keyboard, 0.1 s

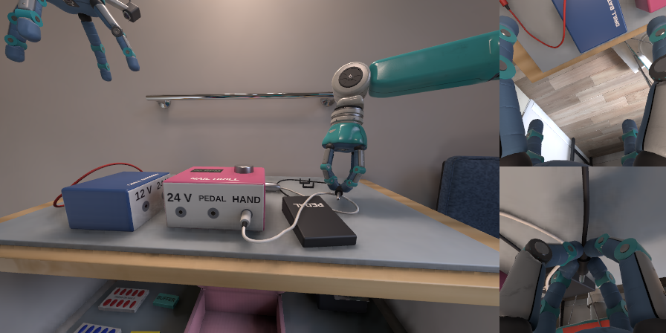R 188 106 335, -13 97 -23, 32 -18 -93, 10, tips 0 -9 121, 11 0 121, 0 15 123, -14 0 123. L -260 -111 279, 0 100 0, 97 0 24, 126, tips 0 73 123, 73 0 123, 0 -73 123, -73 0 123. Base. Camera 161, 0 19 98, 100 0 0

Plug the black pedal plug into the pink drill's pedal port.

R> x10
